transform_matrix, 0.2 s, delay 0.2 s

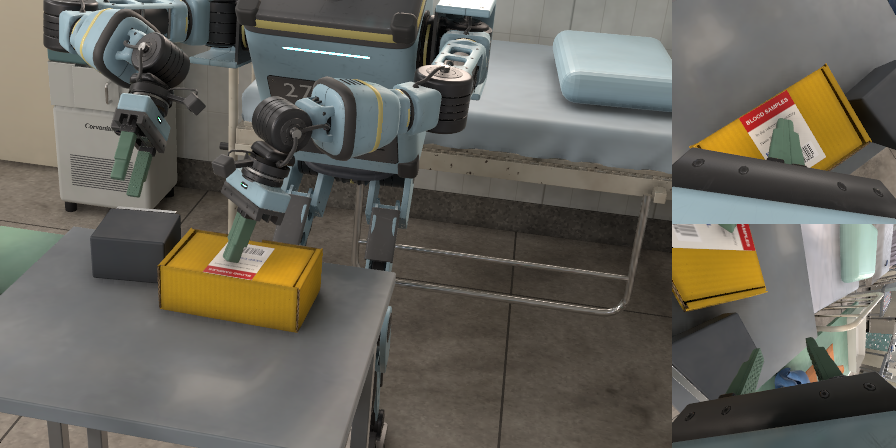R 675 -181 172, 70 1 -71, 71 0 70, 60. L 701 -1 92, 28 -26 -92, -69 -72 0, 0. Base. Camera 1903 420 762, -88 -19 -44, -24 97 5
right matrix: -0.013 0.713 0.701 0.675 1.000 0.005 0.015 -0.181 0.007 0.701 -0.713 0.172; gripper: 0.060
left matrix: 0.668 -0.691 0.277 0.701 -0.639 -0.723 -0.261 -0.001 0.381 -0.003 -0.925 0.092; gripper: 0.000
base: 0.000 0.000 0.000

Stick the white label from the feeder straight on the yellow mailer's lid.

right matrix: -0.012 0.737 0.675 0.680 1.000 0.006 0.012 -0.188 0.005 0.675 -0.737 0.176
left matrix: 0.667 -0.691 0.277 0.684 -0.640 -0.722 -0.261 -0.001 0.380 -0.003 -0.925 0.095
